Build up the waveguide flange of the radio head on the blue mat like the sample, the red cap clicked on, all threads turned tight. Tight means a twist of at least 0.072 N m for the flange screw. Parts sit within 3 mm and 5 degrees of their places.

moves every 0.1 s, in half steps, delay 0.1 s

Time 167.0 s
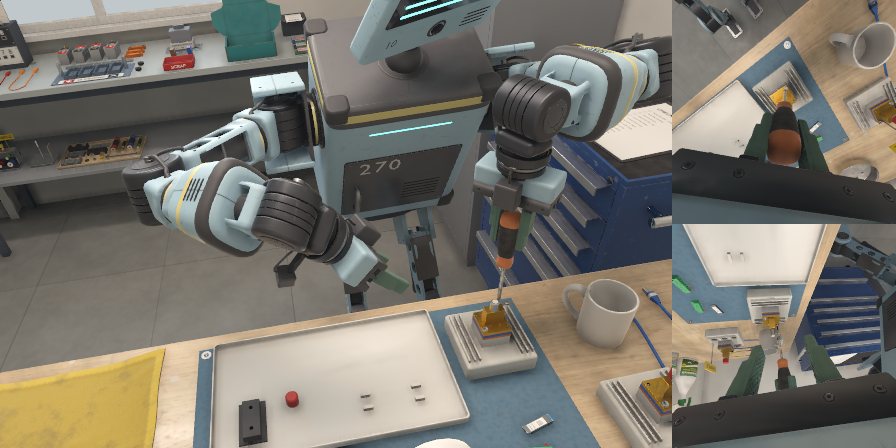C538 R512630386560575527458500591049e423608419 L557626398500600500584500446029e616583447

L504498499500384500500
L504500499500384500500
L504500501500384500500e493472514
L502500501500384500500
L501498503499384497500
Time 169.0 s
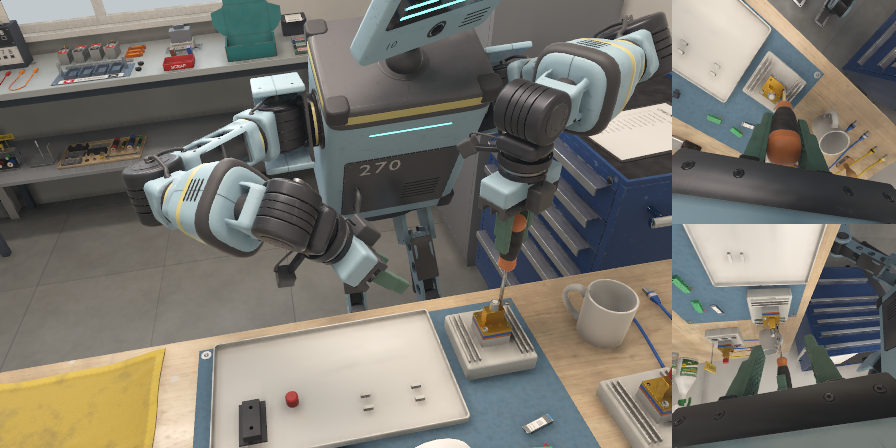C538 R512630386560575527458500591049e423608419 L558627398501600500588499547029e614578450

L494504500501620503500
L494504500501618503500
L496504501501618504500e509522493
L495504502501618504500
L495504502501618504500
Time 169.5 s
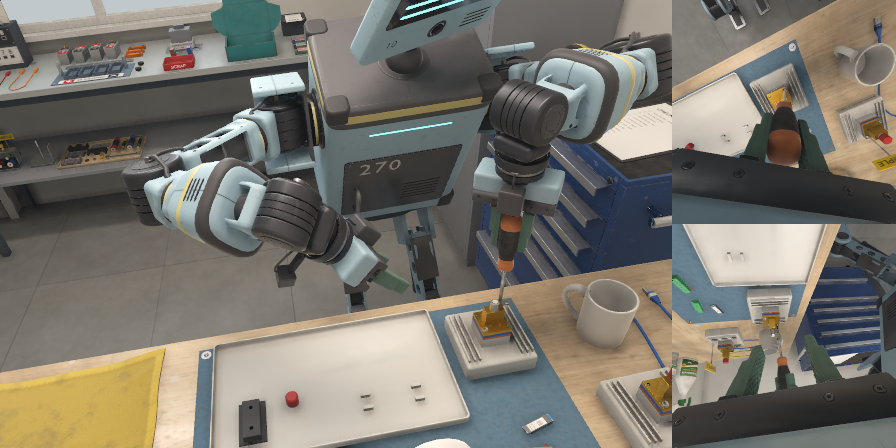C538 R512630386560575527458500591049e423608419 L557628398501600500582499443029e615583447

L495504502501618503500
L497504503501620503500
L497504503503620503500e508518496
L499504502503620503500
L499504504503622503500
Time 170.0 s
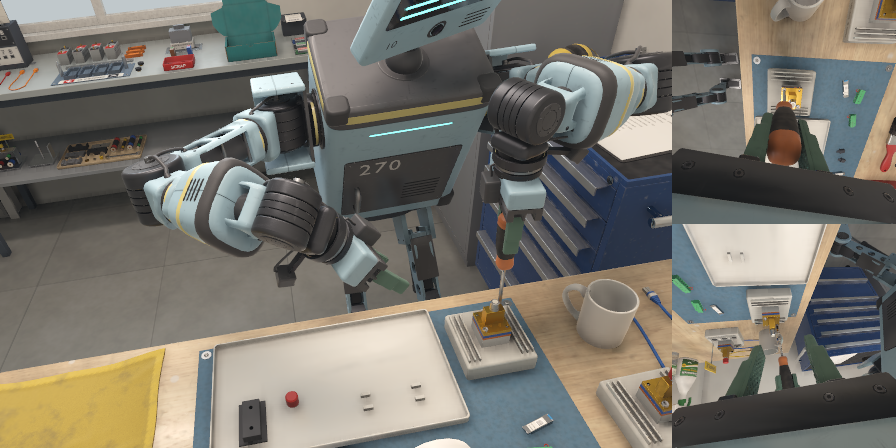C538 R512630386560575527458500591049e423608419 L557628399502600500488500401029e616588445

L501500498500470500500
L499500497
hold
hold
hold
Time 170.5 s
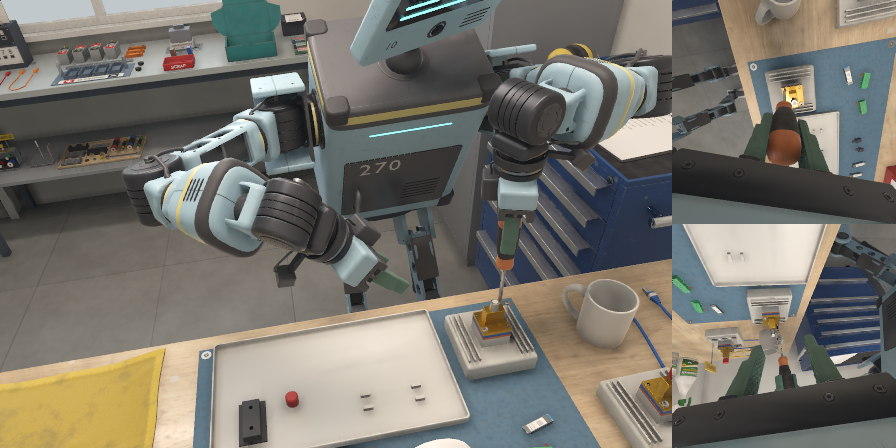C538 R512630386560575527458500591049e423608419 L557628399502600500479501402029e616589444

L502498501499512502500
L504494501499522504500
L504486501499516504500
L502476501499510502500
L498456499501520498500e485470507
